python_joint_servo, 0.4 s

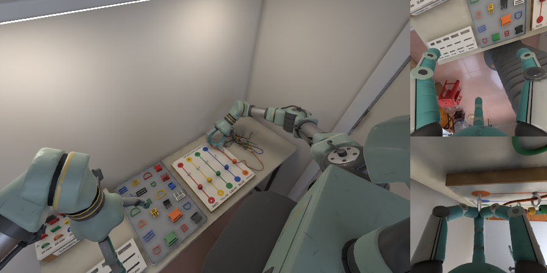R joints 46 56 -57 60 -76 74 8, 550 -368 803, 29 71 -64, -70 61 36, 2, tips 0 -9 133, 9 6 133, -6 4 132. L joints 111 42 -93 120 -108 112 -49, 405 171 1071, 0 0 -100, 0 -100 0, 142, tips 0 82 147, 71 -41 147, -71 -41 147. Torso joints 365. Base. Camera 159 149 1537, 43 -54 -73, -78 -62 -1
right.servo_j([0.800, 0.975, -0.992, 1.049, -1.324, 1.300, 0.147])
right.gripper.move(0.002)
right.move_thumb(0.000, -0.009, 0.133)
right.move_index(0.009, 0.006, 0.133)
right.move_middle(-0.006, 0.004, 0.132)
left.servo_j([1.931, 0.727, -1.622, 2.091, -1.884, 1.955, -0.847])
left.gripper.move(0.142)
left.move_thumb(0.000, 0.082, 0.147)
left.move_index(0.071, -0.041, 0.147)
left.move_middle(-0.071, -0.041, 0.147)
torso.move(0.365)
base.move(0.000, 0.000, 0.000)

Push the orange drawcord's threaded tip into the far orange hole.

right.servo_j([0.799, 0.972, -0.992, 1.039, -1.324, 1.304, 0.139])
right.gripper.move(0.000)
right.move_thumb(0.000, -0.006, 0.131)
right.move_index(0.006, 0.004, 0.131)
right.move_middle(-0.004, 0.003, 0.131)
left.servo_j([1.931, 0.726, -1.622, 2.091, -1.884, 1.955, -0.847])
